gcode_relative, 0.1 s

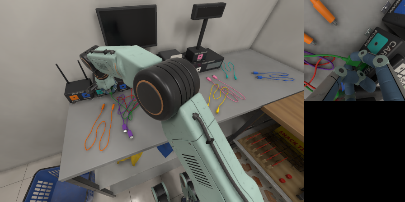R 642 229 39, 34 -3 -94, 94 2 34, 24, tips 0 29 102, 14 -8 141, -14 -7 142. Base. Head -21 47. Camera 88 182 491, 64 -24 -73, -35 -94 0

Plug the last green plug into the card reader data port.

G91 G1 X-0.1 Y0.5 Z1.1 A0.1 B-0.2 C0.0 S9.2
